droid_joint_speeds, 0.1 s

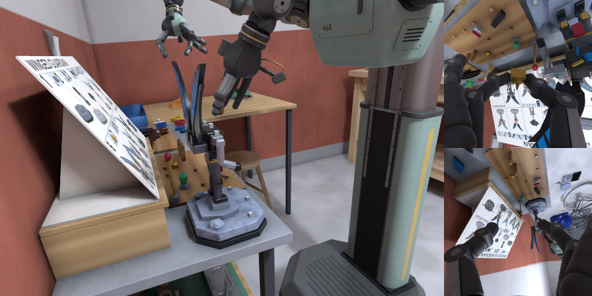R joints 127 73 -109 97 -78 38 -38, 521 -352 345, 18 56 -81, -95 33 1, 56, tips 0 -38 145, 23 101 131, 0 36 147, -23 101 131. L joints 113 39 -110 127 -54 -12 49, 516 61 224, 40 -33 -86, 60 80 -3, 15, tips 0 17 144, 23 -76 146, 0 -15 146, -23 -88 140. Torso joints 747. Base. Camera 706 629 345, -29 -89 -34, -94 34 -8

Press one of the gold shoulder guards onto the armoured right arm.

[0.00, 0.00, 0.00, -0.01, 0.00, 0.00, -0.01, 0.55, 0.000, 0.000, 0.000, 0.000, 0.000, 0.000, 0.000, 0.000, 0.000, 0.000, 0.000, 0.000, 0.25, 0.19, 0.04, 0.08, -0.44, 0.06, 0.68, 1.00, 0.000, 0.000, 0.000, 0.000, 0.000, 0.000, 0.000, 0.000, 0.000, 0.000, 0.000, 0.000, -0.002, 0.000, 0.000, 0.00]
